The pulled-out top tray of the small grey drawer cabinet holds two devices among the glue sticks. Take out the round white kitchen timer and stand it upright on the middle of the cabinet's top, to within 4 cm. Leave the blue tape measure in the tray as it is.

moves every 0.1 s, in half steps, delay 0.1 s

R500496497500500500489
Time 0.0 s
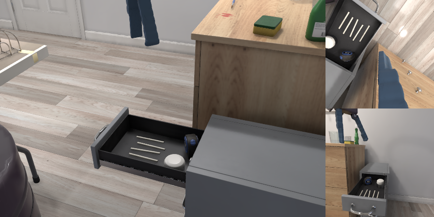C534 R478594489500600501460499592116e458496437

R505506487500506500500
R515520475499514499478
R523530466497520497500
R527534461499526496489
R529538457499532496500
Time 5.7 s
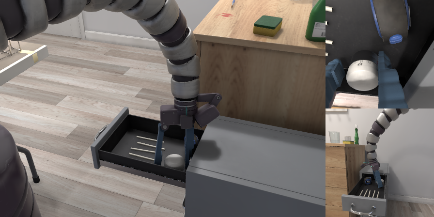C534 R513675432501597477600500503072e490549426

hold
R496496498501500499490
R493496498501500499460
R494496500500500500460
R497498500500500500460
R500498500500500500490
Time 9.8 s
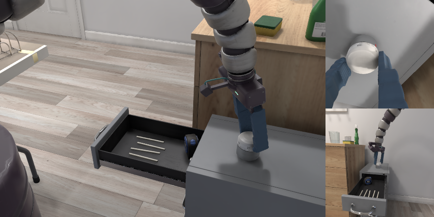C534 R557644428521597507469499595060e508523400

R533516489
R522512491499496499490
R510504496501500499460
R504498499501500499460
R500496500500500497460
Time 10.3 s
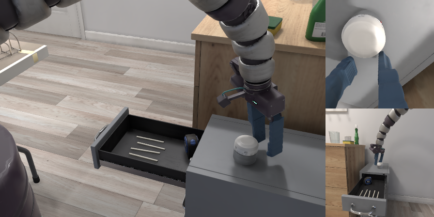C534 R565647426521597509460500592040e513528397

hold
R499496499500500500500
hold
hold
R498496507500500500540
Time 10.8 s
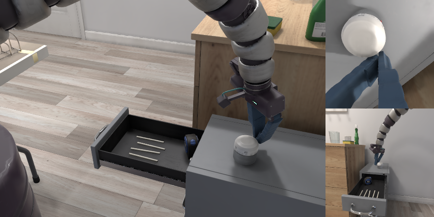C534 R565647426521597509460500592000e513528397

R497496514500500500540
R495496518500500500540
R494496517501500499540
R489496515501500499540
R485496511500500500537
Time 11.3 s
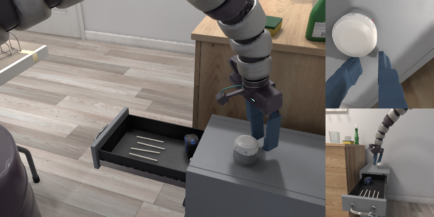C534 R565647430521597509460500592047e512529400

R483498505
R478498496502498496500
R471500489503498494500
R462504483503498494500
R461502481503498492500
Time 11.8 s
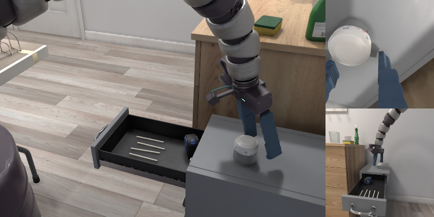C534 R559648430524597510459500591083e509526400

R461502481505496493500
R465504483505496493500
R474502486504498496500
R486498494
R494498497501500501500
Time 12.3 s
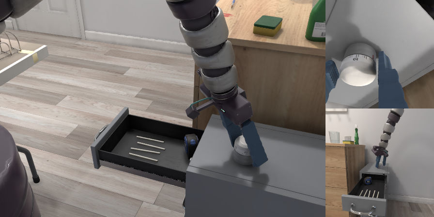C534 R550649426531594514457501590083e502523399

hold
hold
R502496490500500500478
R505496485
R505496487
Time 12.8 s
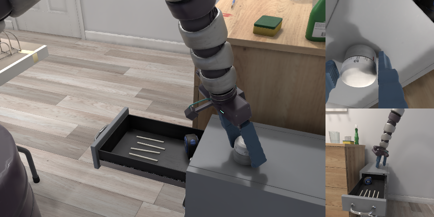C534 R549649426531594515457500590079e503523398

hold
hold
R499498499500500500490
R499498499500500500490
R499498499500500500490
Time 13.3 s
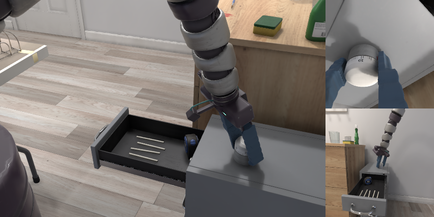C534 R550649424531594515457500590061e504522397

hold
R500496500
R503486500
R507476502
R520472504
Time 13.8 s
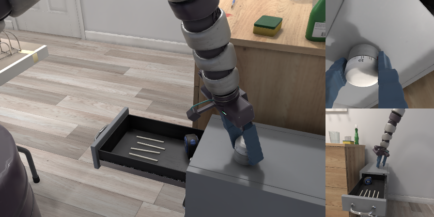C534 R551649424531594515457500590061e504522397

R532474506
R545480507
R552486509
R553498511
R553506511
